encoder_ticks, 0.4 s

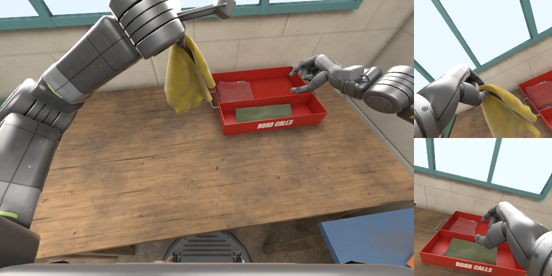R joints 78 78 -78 116 -125 25 -117, 529 -268 1044, 38 49 -78, 91 -3 42, 22, tips 15 22 124, 16 74 126, 6 44 74, -10 40 66, -21 39 59. L joints 82 22 -56 117 21 -107 72, 527 62 1166, 52 -6 -85, -85 -19 -50, 0, tips 16 -39 123, 17 -53 124, 7 -45 63, -10 -43 56, -22 -41 51. Torso joints 289. Base. Head 0 52. Camera 88 -4 1369, 58 0 -81, 0 -100 0
2937,2932,1164,3364,628,2337,718,22,15,22,124,16,74,126,6,44,74,-10,40,66,-21,39,59,2979,2303,1410,3381,2289,831,2871,0,16,-39,123,17,-53,124,7,-45,63,-10,-43,56,-22,-41,51,289,0,0,2048,2049,2640

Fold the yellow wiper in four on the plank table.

2937,2933,1164,3365,628,2336,717,22,15,21,124,15,74,126,6,43,74,-10,40,66,-21,39,59,2980,2302,1410,3382,2289,830,2871,0,17,-56,116,20,-37,117,7,-45,63,-11,-43,56,-22,-41,51,289,-6,14,2174,2048,2640
